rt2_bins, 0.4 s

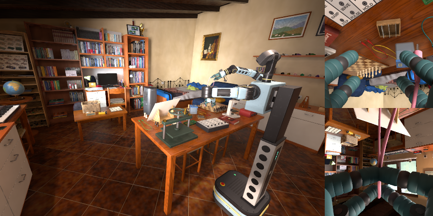R 550 13 1300, 61 61 -50, -71 70 0, 0, tips 19 -4 110, 19 6 109, -19 7 129, -19 -7 129. L 509 50 1022, 45 -46 -76, 71 71 -1, 48, tips 19 32 131, 19 -32 131, -19 -32 131, -19 31 131. Base. Camera -393 1306 1457, 78 -54 -33, -55 -83 4

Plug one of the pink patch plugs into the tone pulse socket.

0 128 128 128 128 128 128 255 128 128 128 128 128 128 128 128 128 128 128 128 128 128 128 129 127 127 146 128 128 128 128 128 128 128 128 128 128 128 128 128 128 128
